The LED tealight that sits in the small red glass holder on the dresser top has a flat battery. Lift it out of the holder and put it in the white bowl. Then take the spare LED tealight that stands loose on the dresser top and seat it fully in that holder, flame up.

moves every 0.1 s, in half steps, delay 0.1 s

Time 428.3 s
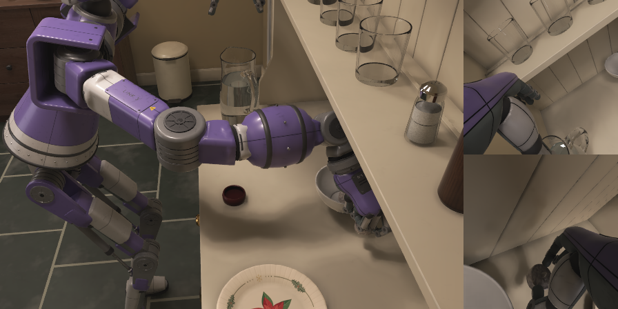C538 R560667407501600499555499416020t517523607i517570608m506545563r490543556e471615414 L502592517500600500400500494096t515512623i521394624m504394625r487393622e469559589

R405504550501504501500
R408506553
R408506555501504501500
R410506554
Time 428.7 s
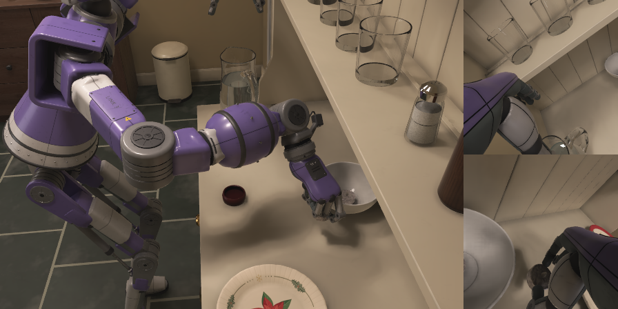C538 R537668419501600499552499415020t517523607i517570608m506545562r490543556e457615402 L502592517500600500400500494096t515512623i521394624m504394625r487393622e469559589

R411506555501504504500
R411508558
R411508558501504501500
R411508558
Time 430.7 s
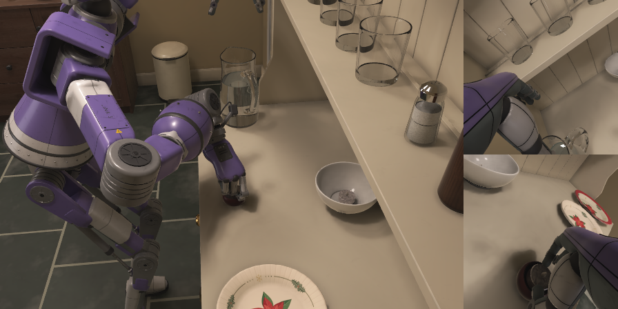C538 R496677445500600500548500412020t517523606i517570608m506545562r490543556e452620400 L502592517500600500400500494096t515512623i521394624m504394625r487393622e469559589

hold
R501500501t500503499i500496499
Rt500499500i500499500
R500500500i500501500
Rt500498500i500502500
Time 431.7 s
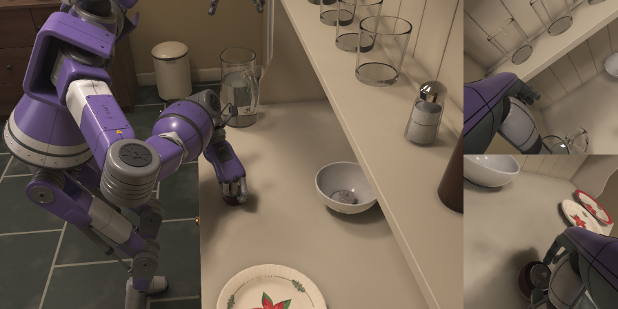C538 R496678445500600500548500412027t516518607i516575608m506544565r490542558e452621400 L502592517500600500400500494096t515512623i521394624m504394625r487393622e469559589

Rm500500506r500499505
R500492500m500500506r500500504
R500478500r500500502
R500456497
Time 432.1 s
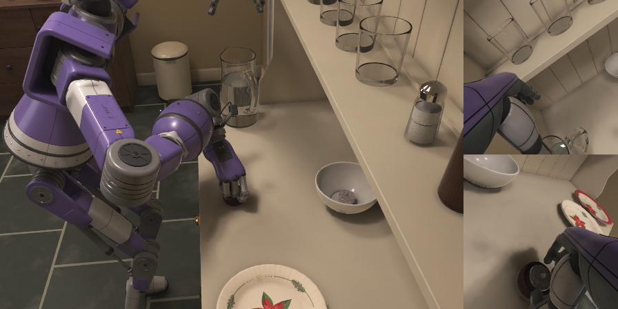C538 R496676445500600500548500412028t516517607i516577608m506544573r490540565e452620400 L502592517500600500400500494096t515512623i521394624m504394625r487393622e469559589

R500434492m500500501r500500501
R501422482
R503418463
R503434458
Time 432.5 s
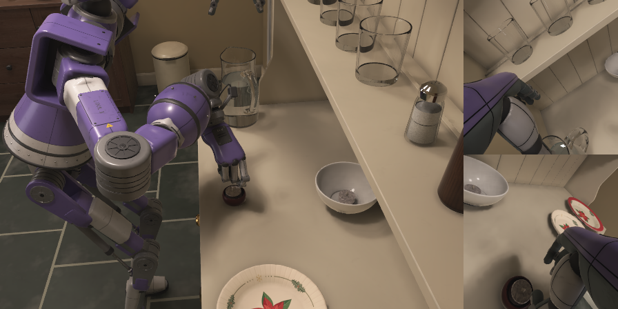C538 R496660440500600500548500412028t516517607i516577608m506544574r490540566e448613397 L502592517500600500400500494096t515512623i521394624m504394625r487393622e469559589

R503454463
R501472476
R501488490
hold
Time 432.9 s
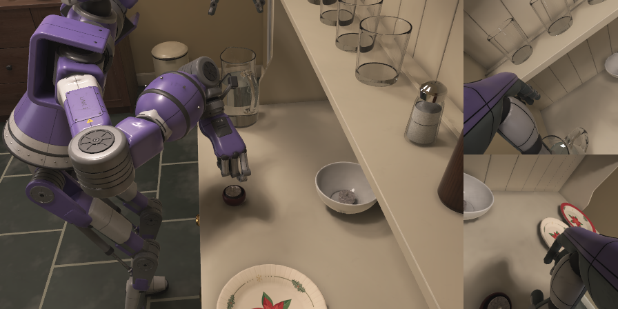C538 R496653435500600500548500412028t516517607i516577608m506544574r490540566e443609394 L502592517500600500400500494096t515512623i521394624m504394625r487393622e469559589

hold
hold
hold
hold
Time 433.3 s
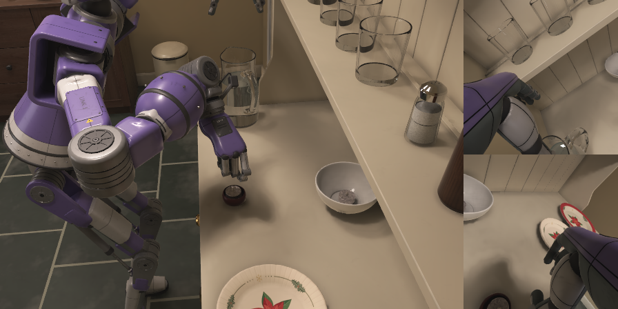C538 R496653435500600500548500412028t516517607i516577608m506544574r490540566e443609394 L502592517500600500400500494096t515512623i521394624m504394625r487393622e469559589

hold
hold
hold
hold
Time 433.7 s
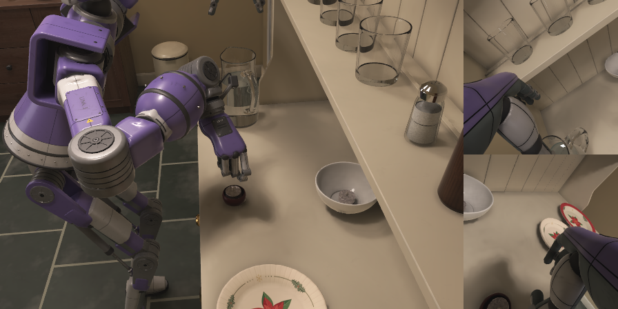C538 R496653435500600500548500412028t516517607i516577608m506544574r490540566e443609394 L502592517500600500400500494096t515512623i521394624m504394625r487393622e469559589

done
